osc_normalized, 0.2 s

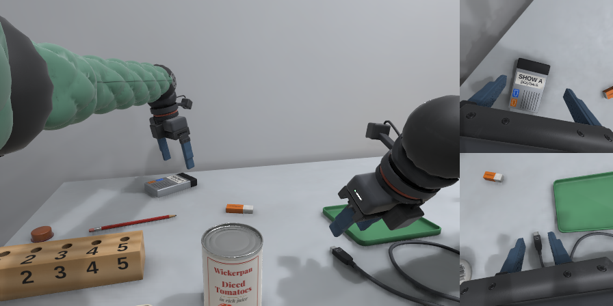R 646 -145 866, 58 -3 -81, -6 -100 0, 42. L 1082 32 881, 6 -19 -98, -94 -34 1, 104. Camera 346 195 1101, 88 -38 -26, -40 -92 -1

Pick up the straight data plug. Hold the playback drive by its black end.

[-0.009, 0.018, -0.063, -0.004, -0.008, -0.004, 0.23, 0.038, -0.036, -0.092, 0.003, -0.001, -0.014, -0.89]
